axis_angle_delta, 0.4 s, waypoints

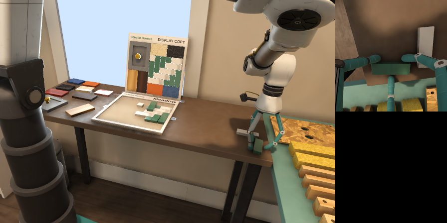R 392 -627 12, 0 0 -100, 83 -56 0, 53, tips 0 -33 200, 28 16 199, -28 16 199. Base. Camera -345 -524 477, 84 28 -47, 34 -94 5

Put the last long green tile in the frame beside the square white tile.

position: 0.0 0.0 -0.2; rotation: -0.50 -0.39 -0.78 0.4; gripper: 2.9; thumb: 0.0 1.1 0.0; index: -1.0 -0.6 0.0; middle: 1.0 -0.6 0.0
